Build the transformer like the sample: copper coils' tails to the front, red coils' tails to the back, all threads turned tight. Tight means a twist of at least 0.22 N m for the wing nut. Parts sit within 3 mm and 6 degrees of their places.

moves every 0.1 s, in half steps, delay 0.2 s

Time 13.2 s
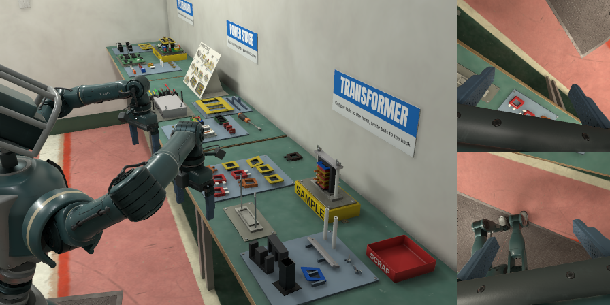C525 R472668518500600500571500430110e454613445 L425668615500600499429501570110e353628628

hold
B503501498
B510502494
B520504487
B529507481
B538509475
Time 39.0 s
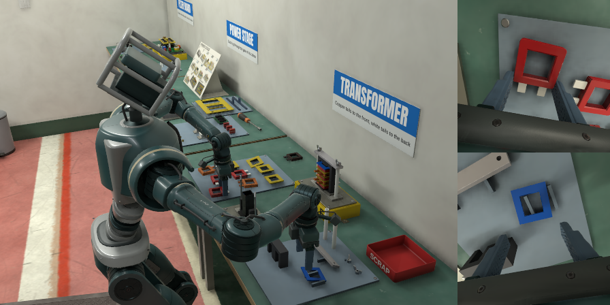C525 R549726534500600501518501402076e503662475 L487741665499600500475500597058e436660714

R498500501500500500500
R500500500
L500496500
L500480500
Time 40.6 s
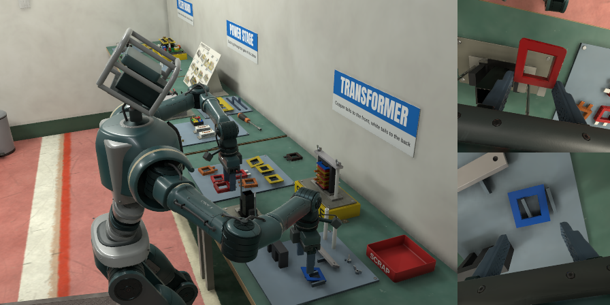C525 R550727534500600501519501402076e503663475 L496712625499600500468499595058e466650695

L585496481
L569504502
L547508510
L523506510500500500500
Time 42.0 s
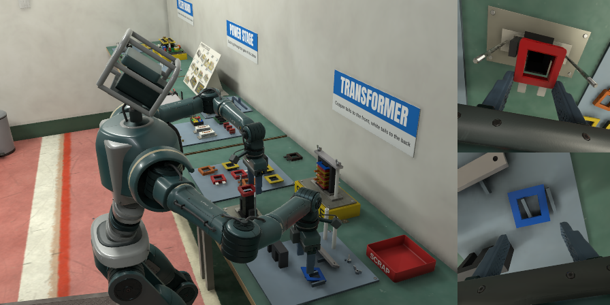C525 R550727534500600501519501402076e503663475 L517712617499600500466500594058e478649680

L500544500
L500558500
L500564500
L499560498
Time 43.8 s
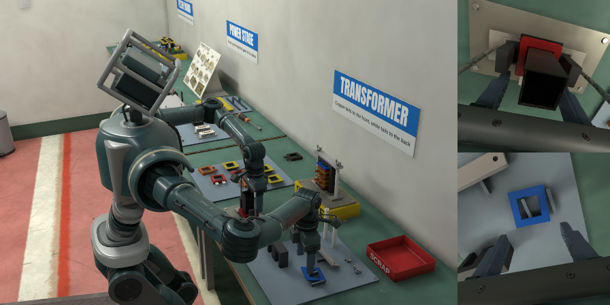C525 R550727534500600501519501402076e503663475 L517728617499600500465500594068e479659679

L503416507498490501500
L513450540500466500500e486468518
L525488576500444500503e475488535
L530512596500436500500e468504544
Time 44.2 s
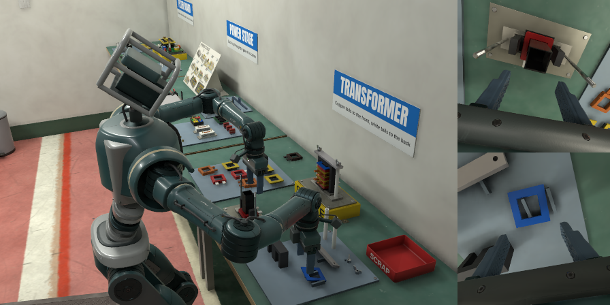C525 R550727534500600501519501402076e503663475 L517710619500600499459501591068e478650681

L531522599500436500503e470512539
L533524599500436500500e470510535
L532524601500436500500
L531524599500438500500
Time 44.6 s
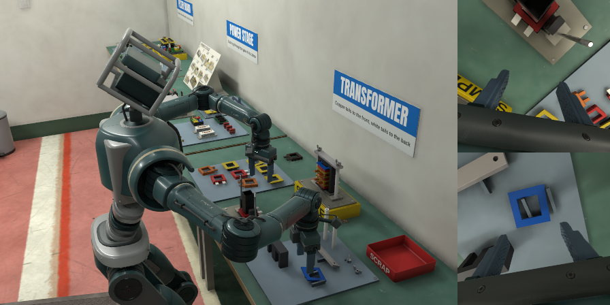C525 R550727534500600501519501402076e503663475 L524712640500600499421500561071e471650690

L531526599500438500503
L533528599500438500500
L532528597500438500500
L530532591502440499500
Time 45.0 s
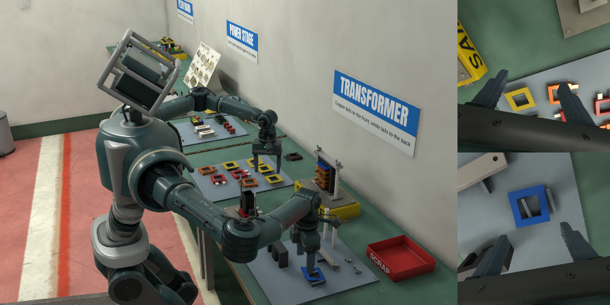C525 R550727534500600501519501402076e503663475 L532718662499600498401500516074e466653696

L527536584502446499500
L518534559499460498500
L510528533499476498500
L505516513502490499500
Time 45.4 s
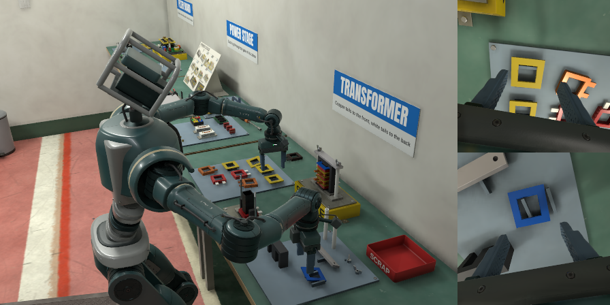C525 R550727534500600501519501402076e503663475 L538726681500600498404499473074e466657696

L503506501502498499500
hold
hold
L500512500
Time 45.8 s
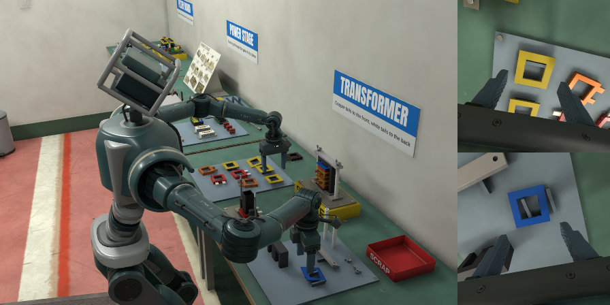C525 R550727534500600501519501402076e503663475 L539729684500600499406500465074e466659696

L501524497
L501534497501500502500
L499540498
L500536500
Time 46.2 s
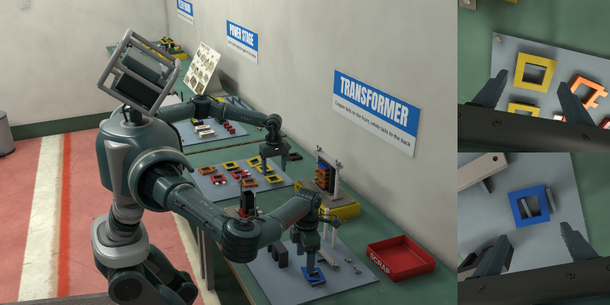C525 R550727534500600501519501402076e503663475 L539732684501600499406500465074e466661695

L500524500
L500512500
hold
hold
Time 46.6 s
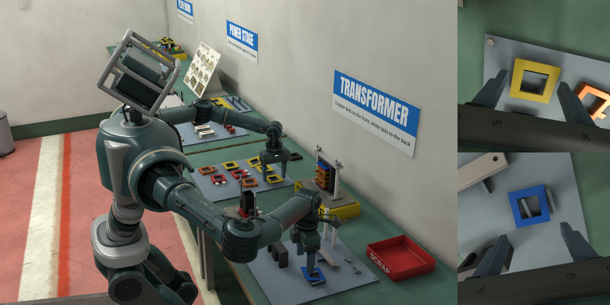C525 R550727534500600501519501402076e503663475 L539739684500600499406499465074e468664694

L500500500500498500476
hold
hold
hold
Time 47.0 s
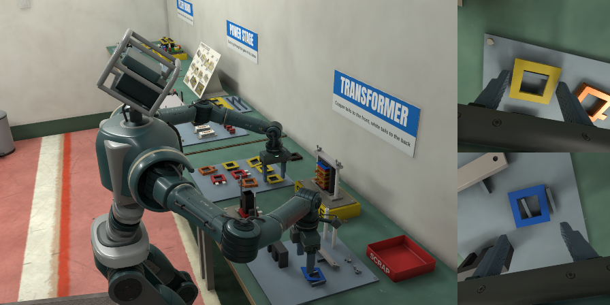C525 R550727534500600501519501402076e503663475 L539739684500600499406500465065e468665694

hold
hold
L500480500
L500458494
L496448467
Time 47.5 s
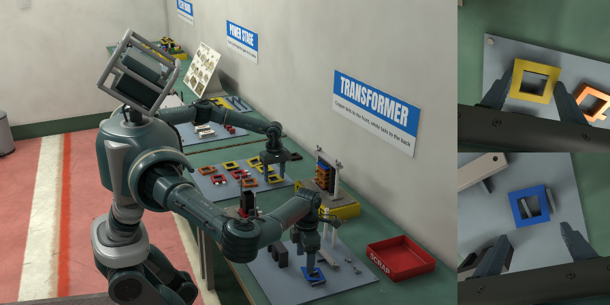C525 R550727534500600501519501402076e503663475 L539739684500600499407499465061e468665694

L492446439
L489450419
L488456406
Re500498500 L487460402e519470482
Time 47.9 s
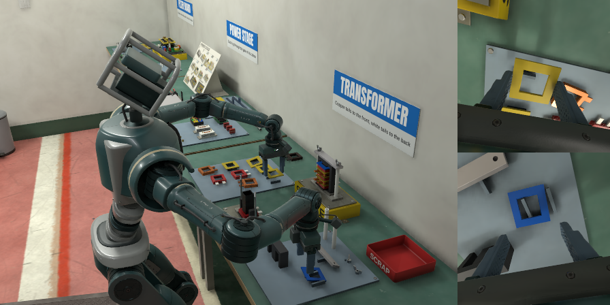C525 R550727534500600501519501402076e503663475 L538727674500600499407500464061e467659695

L487460402
L486462405
L485462403
L480464401500502500500
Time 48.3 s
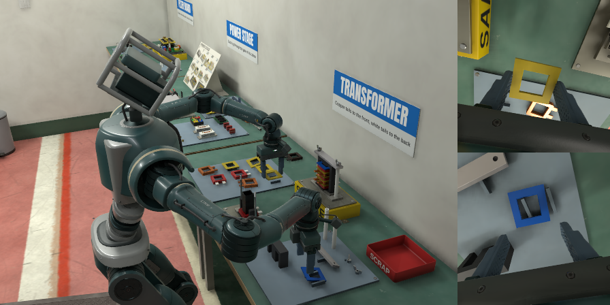C525 R550727534500600501519501402076e503663475 L535718653500600499407500465061e470653691

L470470402
L457476409
L445484416
L435496429
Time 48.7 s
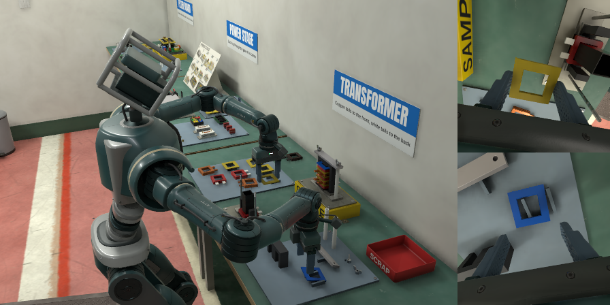C525 R550727534500600501519501402076e503663475 L529711631500600500406500465061e475649684

L431504443
L443506462
L460506479
L480504493
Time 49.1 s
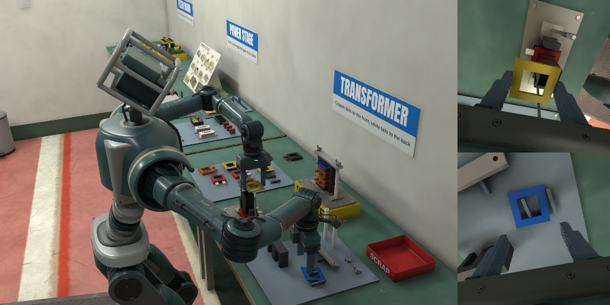C525 R550727534500600501519501402076e503663475 L514710617500600500406500465061e477647681

hold
L500502500
hold
hold
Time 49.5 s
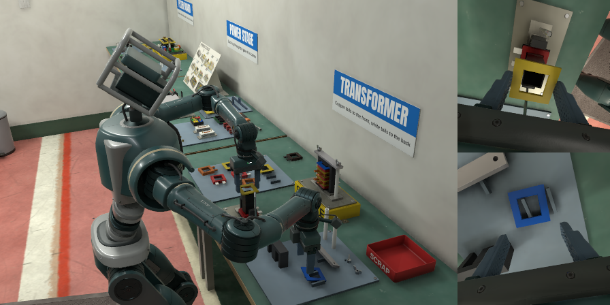C525 R550727534500600501519501402076e503663475 L510711615500600500406500465061e477647682

hold
L502506499
L501514497
L499518498
L500518500
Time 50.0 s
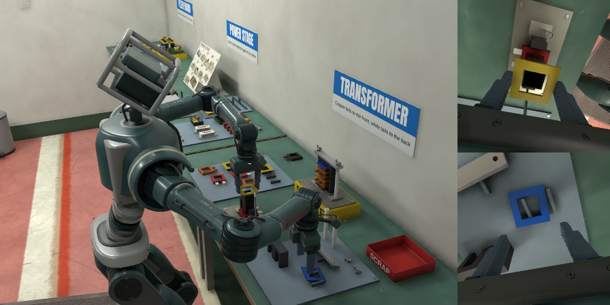C525 R550727534500600501519501402076e503663475 L510712615500600500406500465061e477647681

L500524500498498501500
L500534500
L500550500500500500500e503516497
Re499496498 L500560500e506524493
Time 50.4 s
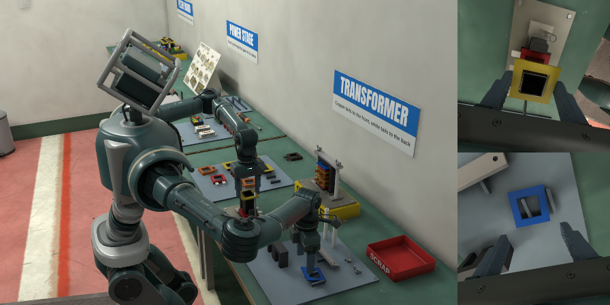C525 R550727534500600501519501402076e503663475 L510717615499600499407499464061e478650681

L500554500
L498544501
L500532500
L500520500500500500510
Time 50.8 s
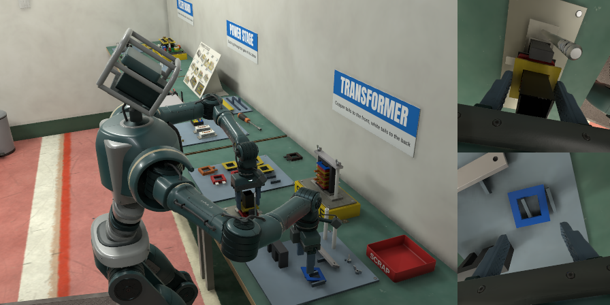C525 R550727534500600501519501402076e503662475 L510729615499600499406499465061e478655680

L500508500
L500502500
hold
hold
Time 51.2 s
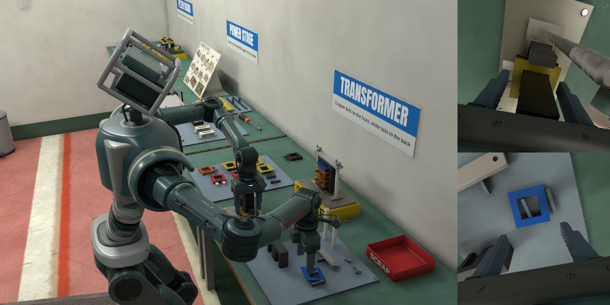C525 R550727534500600501519501402076e503663475 L510733615499600499406499465071e479658680

hold
L500480500
L500456500
L500436500
L500422500
L500414500
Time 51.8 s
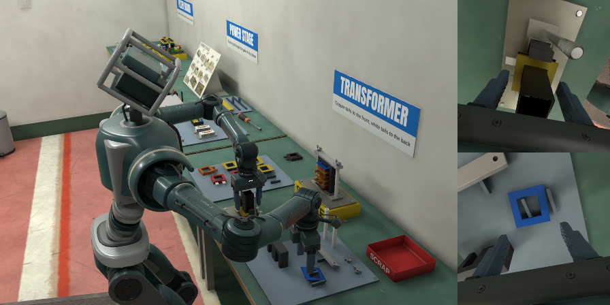C525 R550727534500600501519501402076e503663475 L510726615499600499406499465071e478656680

L505416502500498500500
L535434514500488500500
L564456529501476502500
L568482551501462502500
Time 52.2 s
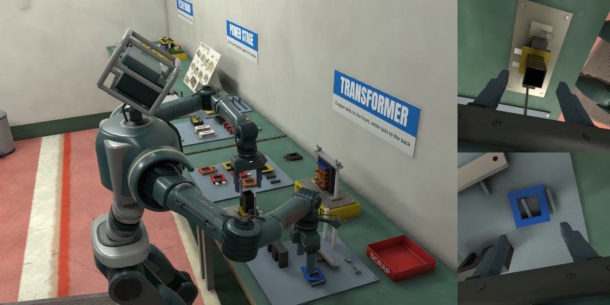C525 R550727534500600501519501402076e503663475 L512708615500600499407499463071e477647681

L555500573500452500500
L521518590502446499500
L493530595502442499500e457506557
L476536595499444498500e447506563
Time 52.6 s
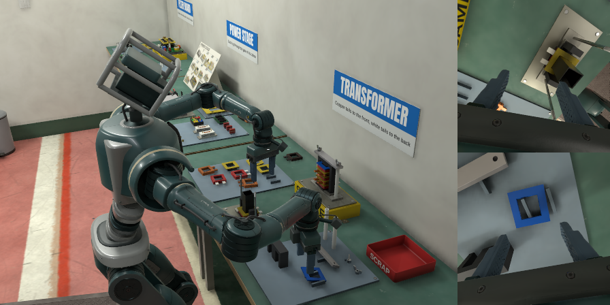C525 R550727534500600501519501402076e503663475 L525705628499600499423498436071e476645683

L467538594500446500500
L463538593502448499500
L464540591502450499500
L463542589500450500500
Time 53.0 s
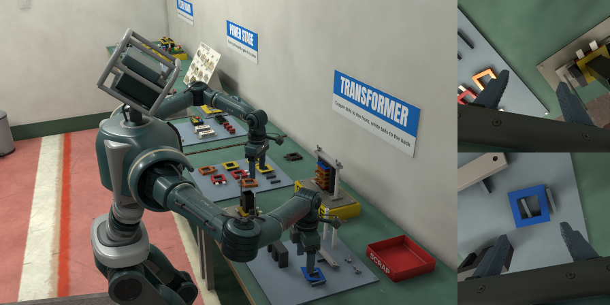C525 R550727534500600501519501402076e503663475 L519713649499600499457499410071e465647696

L462542587500450500500
L465544584501450502500
L470546573501456502500
L480542550500470500500
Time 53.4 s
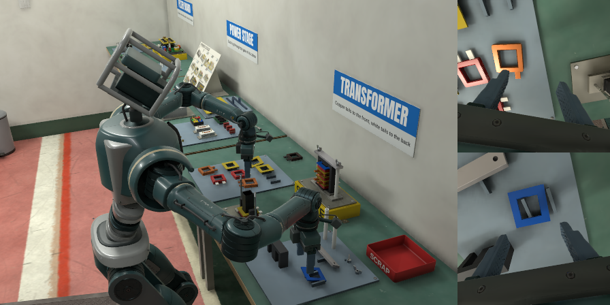C525 R550727534500600501519501402076e503663475 L511722669500600499495499400071e451651707

L489532528500482500500
L494518513
L499506503502498499500
hold
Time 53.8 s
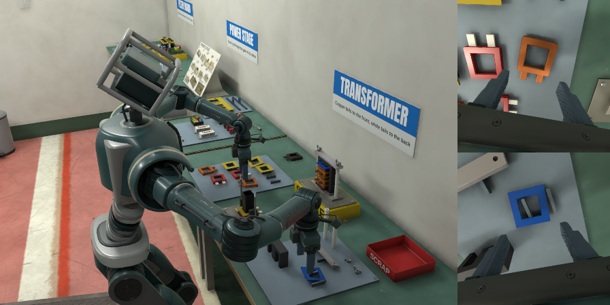C525 R550727534500600501519501402076e503663475 L507731679499600499516499401071e443655711

hold
L500512500
L499526498
L499534498e507506497
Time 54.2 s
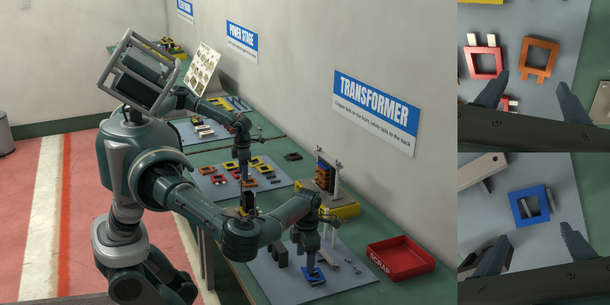C525 R550727534500600501519501402076e503663475 L507731679500600500517500401071e443656711

L499536498
L502530499
L500524500
L498514501
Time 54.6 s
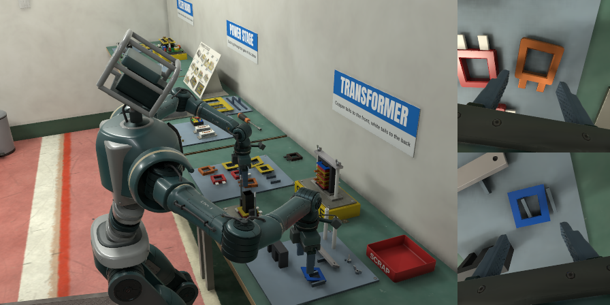C525 R550727534500600501519501402076e503663475 L507739679500600500517500401071e445658711

hold
hold
L500500500500500500475
hold
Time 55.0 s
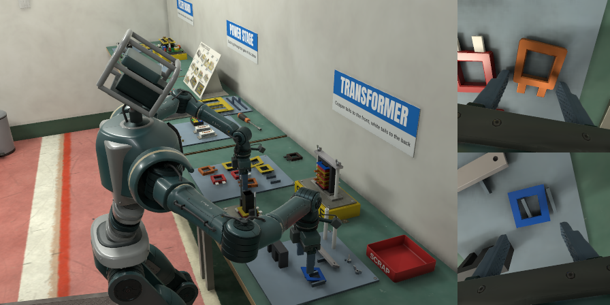C525 R550727534500600501519501402076e503663475 L507741679500600500517500401071e445659710

hold
hold
hold
hold
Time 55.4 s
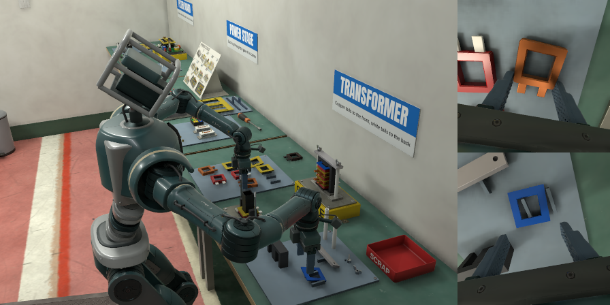C525 R550727534500600501519501402076e503663475 L507741679500600500517500401058e445659710

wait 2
L500480500
L502460495
L509448473500496500500
L517444444500494500500
L523446425500494500500
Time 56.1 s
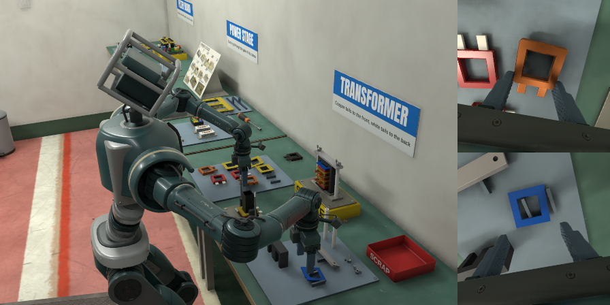C525 R550727534500600501519501402076e503663475 L507737679500600500517500401058e445658711

L526450415500492500500
L525456414500492500500
L528456410500494500500e559476458
L526458409498494501500e558478455
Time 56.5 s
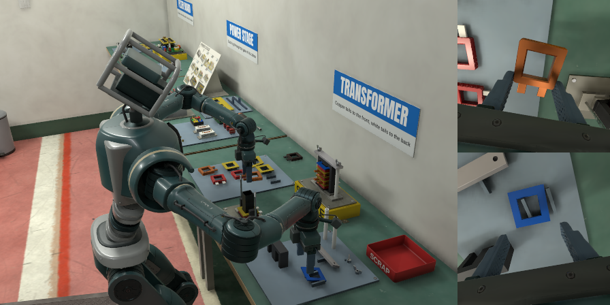C525 R550727534500600501519501402076e503663475 L512725663500600500522500402058e453653706

L526458409498492501500e554478452
L519460409500492500500
L510462407499492498500
L494468406499492498500
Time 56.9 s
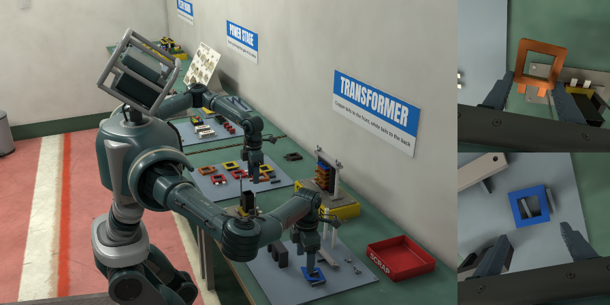C525 R550727534500600501519501402076e503662475 L517716643499600499527500404058e466649696

L476478409500494500500
L456490423500494500500
L441500439
L447506462
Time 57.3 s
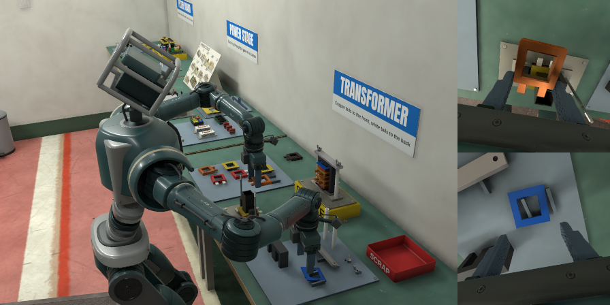C525 R550727534500600501519501402076e503662475 L516709622499600500533500405058e475645684

L462506478500498500500
L479504491
hold
hold
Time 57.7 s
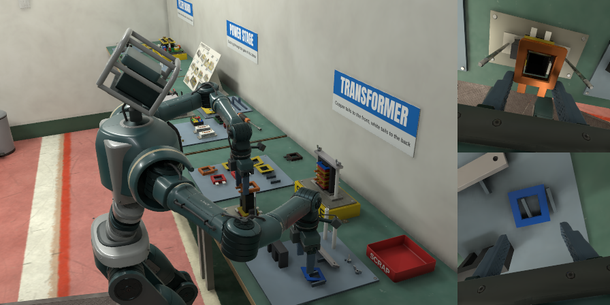C525 R550727534500600501519501402076e503662475 L505710613500600500535500406058e477644681

hold
L500508500
L500514500501500502500
L500516500
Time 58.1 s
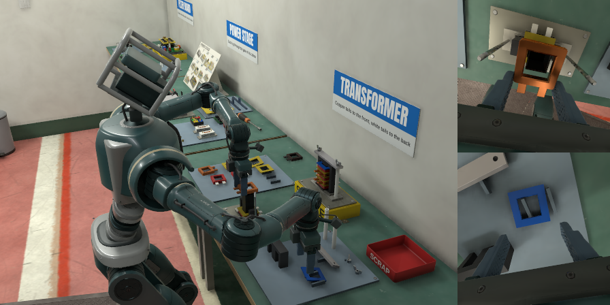C525 R550727534500600501519501402076e503662475 L504710613500600500535500406058e477644681

L500516500
L500524500
L500534500
L499546498
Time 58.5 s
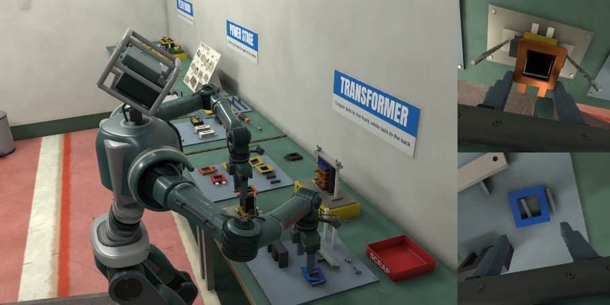C525 R550727534500600501519501402076e503662475 L504713613499600500535501406058e477646681

L500556500
L500552500e504520494
Re500500500 L500540500
L502526499
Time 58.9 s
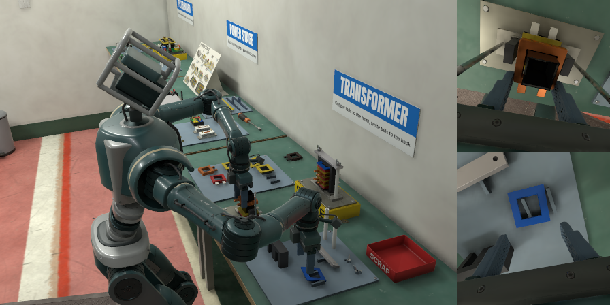C525 R550727534500600501519501402076e503662475 L504724613499600500535501406058e478652680

L500518500500500500510
L498510501
L500502500
hold
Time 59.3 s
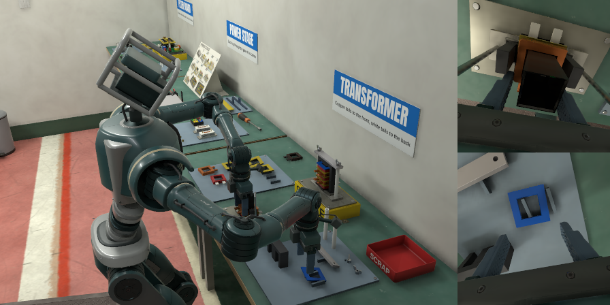C525 R550727534500600501519501402076e503662475 L504731613498600500535501406063e479654679

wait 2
L500480500
L500456500
L500434500
L501420502
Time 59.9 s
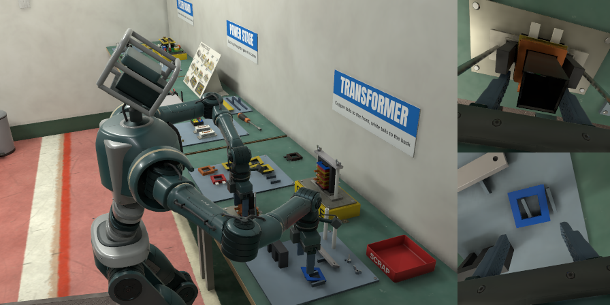C525 R550727534500600501519501402076e503662475 L504729613498600500535501406068e479653679

L503416501
L510420503500504500500
L543440518500514500500
L577464535498524501500
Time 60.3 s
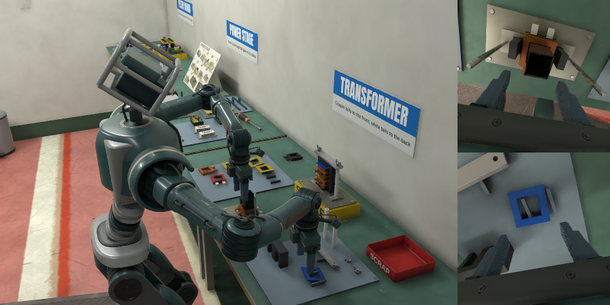C525 R550727534500600501519501402076e503662475 L504713613499600500535501406068e477645681

L579486558498534501500
L564500579500542500500
L545510592502546499500
L531518599502548499503
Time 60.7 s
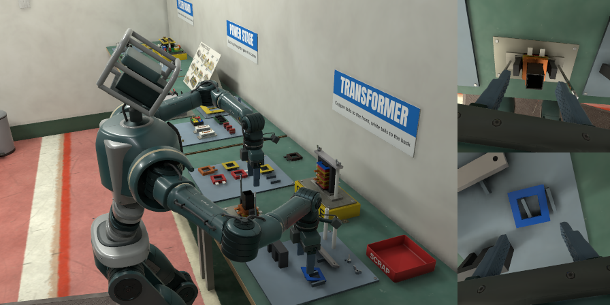C525 R550727534500600501519501402076e503662475 L518703620498600499518500402068e476643682

L520524604500548500500
L512524605500548500500
L507526604500546500500
L507526604502546499500
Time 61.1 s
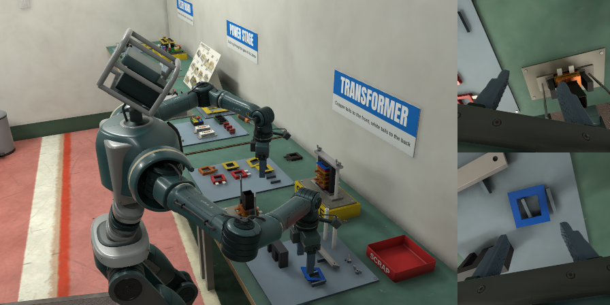C525 R550727534500600501519501402076e503662475 L526707642498600500483500402071e470647691

L507526602502546499500
L508526602499546498503
L508526602500546500500
L507526604500548500500
